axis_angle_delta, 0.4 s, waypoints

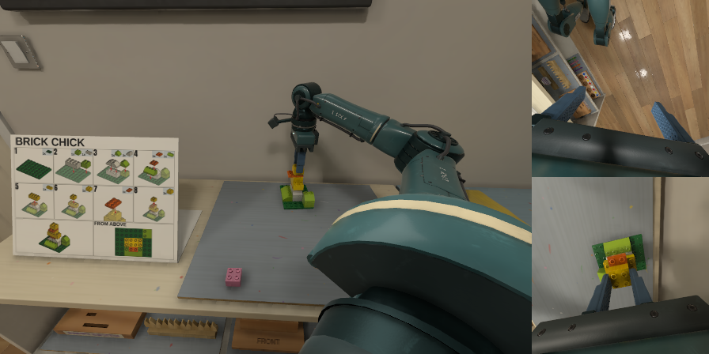R 386 -562 132, 1 1 -100, 70 -72 0, 31. L 282 307 276, 0 0 -100, 0 100 0, 110. Base. Head -49 32. Camera 88 -67 448, 56 -64 -53, -75 -66 0

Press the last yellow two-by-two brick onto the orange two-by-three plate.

right position: 0.0 0.0 -1.1; rotation: 0.16 0.98 0.11 0.8; gripper: 0.0
left position: 0.0 0.0 0.0
base: 0.0 0.0 0.0
